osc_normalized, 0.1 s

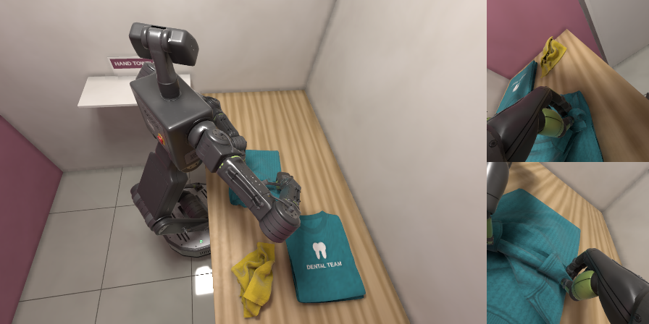R 309 -359 42, -1 1 -100, 72 69 0, 2, tips 17 43 122, 18 62 126, 4 58 125, -13 54 122, -28 55 109. L 153 -236 41, 0 -2 -100, 44 90 -1, 0, tips 16 -44 122, 22 -59 126, 4 -58 126, -13 -53 122, -28 -54 109. Base. Camera -212 -620 1020, 40 40 -82, 77 -63 7

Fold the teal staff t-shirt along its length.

[0.000, 0.000, 0.000, 0.000, 0.000, 0.000, 0.59, -0.008, -0.116, 0.025, 0.004, 0.078, 0.012, 0.001, 0.052, 0.006, 0.003, 0.031, 0.000, 0.002, 0.032, -0.002, 0.000, 0.000, 0.000, 0.000, 0.000, 0.000, 0.60, -0.010, 0.119, 0.028, 0.001, -0.078, 0.012, 0.000, -0.055, 0.006, -0.001, -0.052, -0.001, 0.003, -0.041, -0.003, 0.000, 0.000, 0.000]
